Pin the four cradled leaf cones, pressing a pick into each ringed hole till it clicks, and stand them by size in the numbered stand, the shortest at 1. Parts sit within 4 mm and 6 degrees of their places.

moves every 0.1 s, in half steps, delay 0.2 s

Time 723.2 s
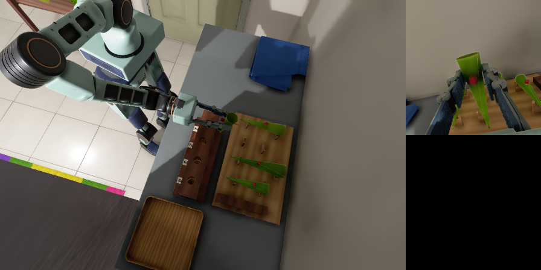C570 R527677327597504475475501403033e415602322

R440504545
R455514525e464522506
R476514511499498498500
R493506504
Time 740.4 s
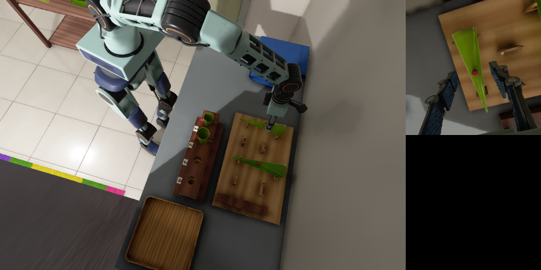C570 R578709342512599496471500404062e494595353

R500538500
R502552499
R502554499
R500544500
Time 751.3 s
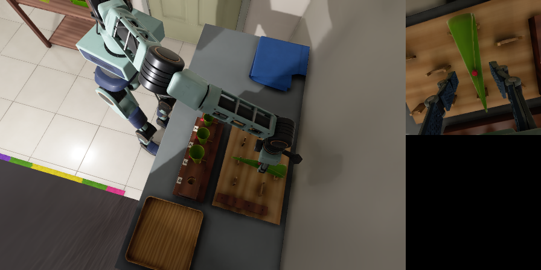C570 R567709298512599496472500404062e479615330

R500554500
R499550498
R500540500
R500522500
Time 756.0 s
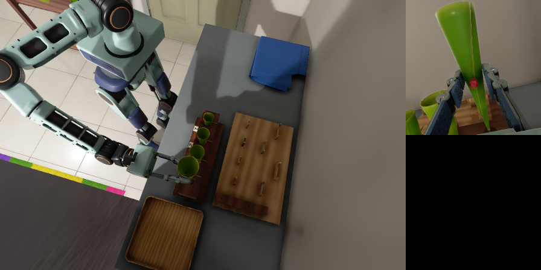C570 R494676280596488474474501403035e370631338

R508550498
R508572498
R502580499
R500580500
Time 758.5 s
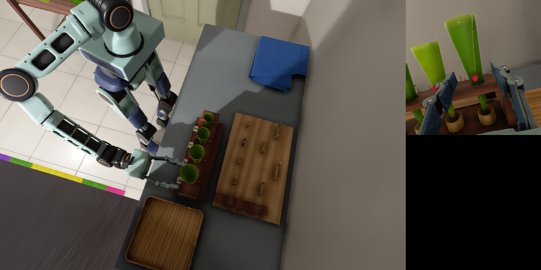C570 R481700284596488473473501404066e367643341

hold
hold
hold
hold
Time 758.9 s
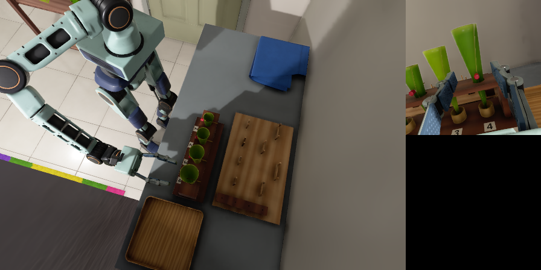C570 R477699285596488474474501404066e366641342

hold
hold
hold
hold
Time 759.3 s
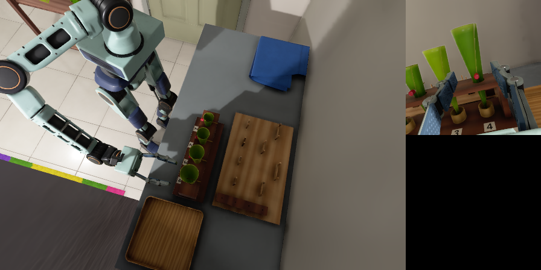C570 R477699285596488474474501403066e366641342

hold
hold
hold
hold
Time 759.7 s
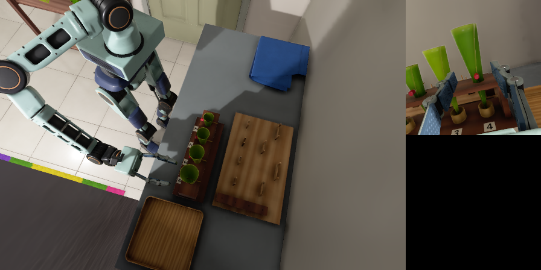C570 R477699285596488474474501404066e366641342

done
